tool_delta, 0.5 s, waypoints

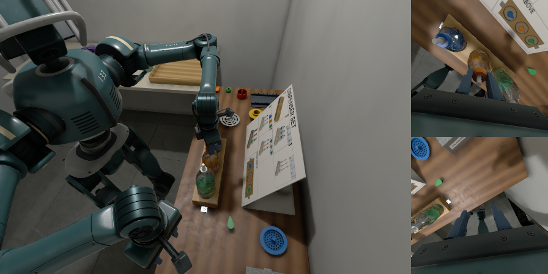R -120 519 124, 0 100 1, -50 1 -87, 52. L -17 612 475, 0 100 0, 30 0 -96, 30. Base. Camera 1624, -4 76 65, 100 5 0

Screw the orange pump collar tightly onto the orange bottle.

R500500500 L501500501501499628494 B500500500
